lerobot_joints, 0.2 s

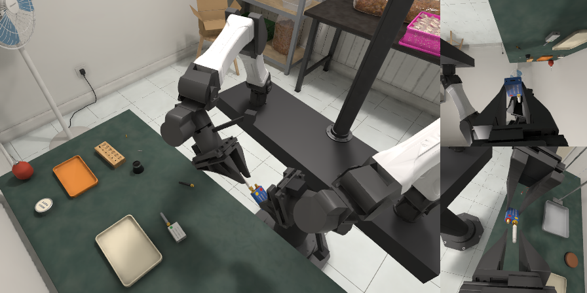R joints 24 33 71 62 49 96, 425 20 218, -9 68 -73, 93 33 19, 22. L joints 14 7 113 22 34 -45, 407 87 176, 13 -89 -44, 99 16 -3, 29. Camera 706 284 741, -42 -53 -74, -79 61 1
{"right_j1.pos": 23.9, "right_j2.pos": 32.5, "right_j3.pos": 70.5, "right_j4.pos": 62.2, "right_j5.pos": 49.2, "right_j6.pos": 95.7, "right_grip.pos": 30, "left_j1.pos": 13.7, "left_j2.pos": 7.1, "left_j3.pos": 113.5, "left_j4.pos": 22.0, "left_j5.pos": 33.6, "left_j6.pos": -45.4, "left_grip.pos": 39}

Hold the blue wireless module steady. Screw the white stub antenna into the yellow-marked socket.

{"right_j1.pos": 23.9, "right_j2.pos": 32.5, "right_j3.pos": 70.5, "right_j4.pos": 57.3, "right_j5.pos": 49.5, "right_j6.pos": 78.8, "right_grip.pos": 29, "left_j1.pos": 13.7, "left_j2.pos": 7.1, "left_j3.pos": 113.5, "left_j4.pos": 22.0, "left_j5.pos": 33.6, "left_j6.pos": -45.4, "left_grip.pos": 33}
